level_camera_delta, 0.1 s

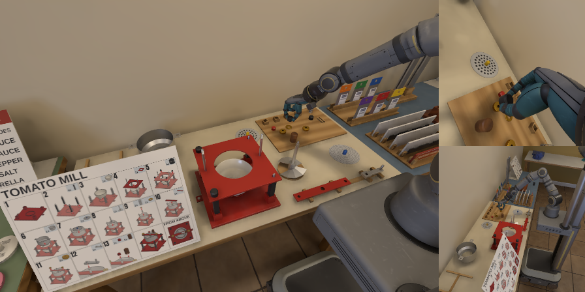R 253 492 677, 0 100 0, -65 0 76, 8, tips 13 26 104, 13 54 105, 6 38 53. Base. Camera 1409, -4 68 73, 100 6 0

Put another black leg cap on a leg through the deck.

R437484459499485500492t501511497i502489496m500500500 B500500500
